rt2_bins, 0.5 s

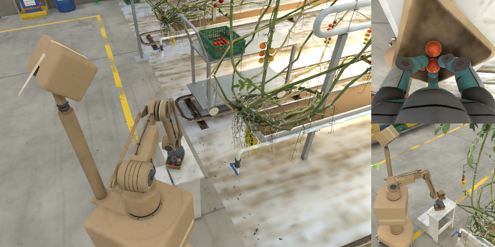R 539 126 538, -17 -9 -98, 27 -96 4, 24, tips 0 -22 119, 19 11 119, -20 11 119. Camera -491 -525 1874, 67 37 -65, 44 -90 -6

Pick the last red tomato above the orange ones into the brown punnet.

0 128 128 126 128 128 128 215 128 123 130 132 132 131 123 132 132
